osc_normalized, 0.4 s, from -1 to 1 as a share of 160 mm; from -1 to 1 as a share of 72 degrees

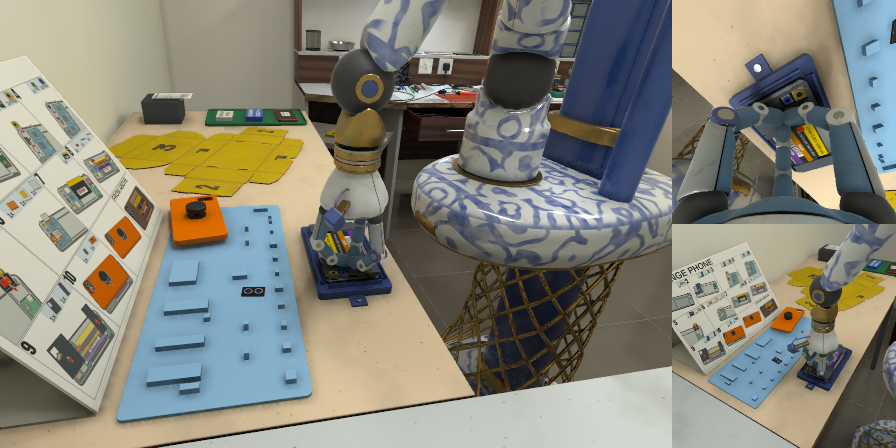R 398 107 27, 0 0 -100, 36 -93 0, 0, tips 0 -8 133, 7 3 134, -6 2 134. Base. Camera 616 563 360, -35 -81 -47, -93 37 5

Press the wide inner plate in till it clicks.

[-0.002, 0.001, -0.054, 0.000, 0.000, 0.000, 1.00, 0.000, 0.008, -0.006, -0.010, -0.006, -0.010, 0.009, -0.002, -0.008, 0.000, 0.000, 0.000]
